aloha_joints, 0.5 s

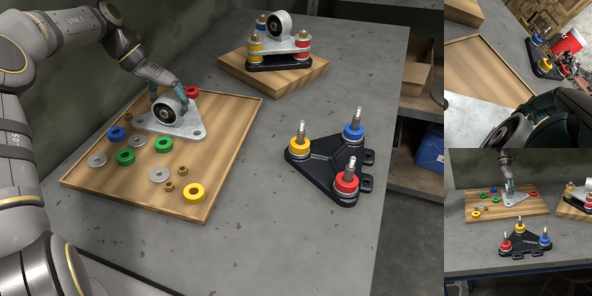R joints -52 58 -44 63 1 81 107, 535 151 68, 0 0 -100, 7 -100 0, 61, tips 16 1 106, 21 75 107, 2 75 106. Torso joints 530. Base. Camera 12 -246 516, 66 34 -67, 41 -91 -6
[-0.915, 1.006, -0.772, 1.092, 0.020, 1.416, 1.862, 0.76, 0.016, 0.001, 0.106, 0.021, 0.075, 0.107, 0.002, 0.075, 0.106, 0.530, 0.000, 0.000, 0.000]

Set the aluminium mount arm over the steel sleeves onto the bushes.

[-0.935, 0.943, -0.789, 1.133, -0.008, 1.417, 1.821, 0.57, 0.016, 0.043, 0.101, 0.020, 0.055, 0.107, 0.002, 0.056, 0.102, 0.530, 0.000, 0.000, 0.000]
